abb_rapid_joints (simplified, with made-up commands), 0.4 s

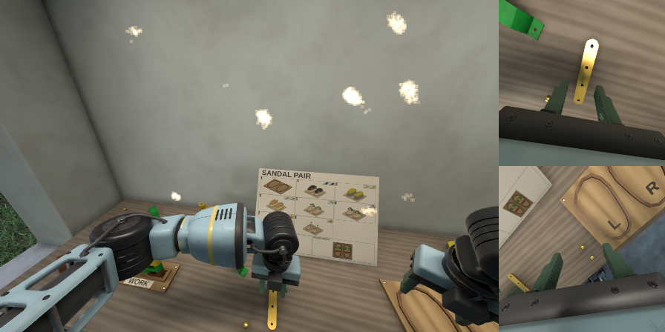R joints 135 64 -105 131 -96 88 97, 425 -299 180, 23 -13 -96, -52 -86 -1, 66. L joints 102 12 -88 93 -102 91 80, 462 -3 55, 0 1 -100, -1 -100 -1, 42. Torso joints 426. Base. Camera 194 15 548, 89 15 -43, 16 -99 0
T_ROB_R: MoveAbsJ [135.3,63.9,-105.5,130.7,-96.3,88.2,97.3], v10, fine, tool0;
T_ROB_R: g_MoveTo 66.4;
T_ROB_L: MoveAbsJ [101.8,12.1,-87.7,92.7,-102.5,90.9,79.5], v10, fine, tool0;
T_ROB_L: g_MoveTo 42.4;
Set_torso [426.4];
Set_base [0.0,0.0,0.0];

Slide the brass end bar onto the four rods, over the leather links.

T_ROB_L: MoveAbsJ [99.2,11.1,-89.5,89.9,-105.1,88.2,79.3], v80, fine, tool0;
Set_base [-0.1,0.0,0.0];
